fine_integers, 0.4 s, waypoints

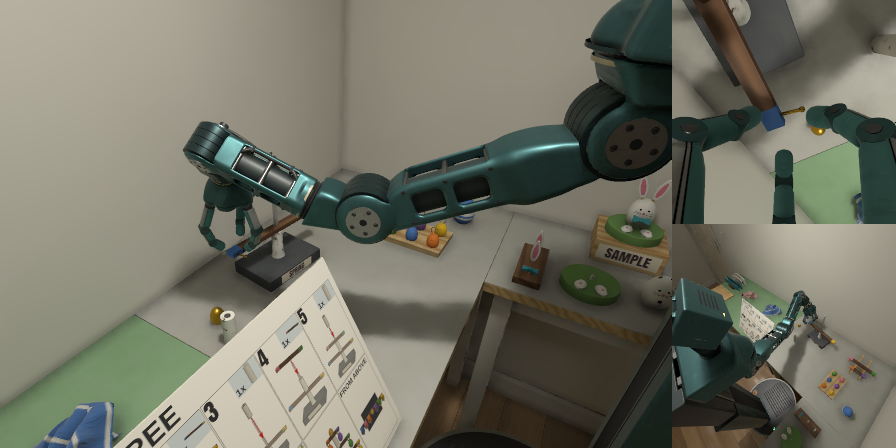R 629 199 146, 4 -3 -100, -61 79 -5, 47, tips 0 -32 152, 27 16 152, -27 16 152. Base. Camera 32 612 617, 54 -66 -53, -77 -64 1
62903,19919,14598,-10076,29407,-598,4686,0,-3210,15246,2738,1581,15231,-2726,1574,15243,0,0,0

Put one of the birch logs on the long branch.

52641,18172,12972,-13571,25366,-155,4826,0,-3281,15266,2814,1652,15252,-2816,1610,15263,-19,0,1
